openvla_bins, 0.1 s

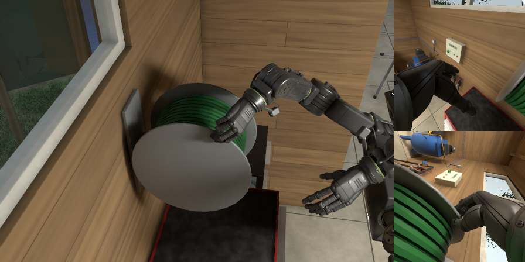R 47 11 1015, -79 39 47, -16 61 -77, 2, tips 14 29 104, 24 43 104, 6 44 105, -8 33 53, -17 33 48. L 279 137 943, -58 27 77, 57 -54 62, 81, tips 13 10 103, 18 -89 104, 3 -89 105, -11 -90 102, -24 -88 86. Camera 2278, -4 -77 -64

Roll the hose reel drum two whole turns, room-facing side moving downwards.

139 134 132 132 121 137 0 128 128 128 128 129 128 128 128 128 128 128 128 128 128 128 128 128 128 128 128 128 255 128 128 128 128 128 128 128 128 128 128 128 128 128 128 128
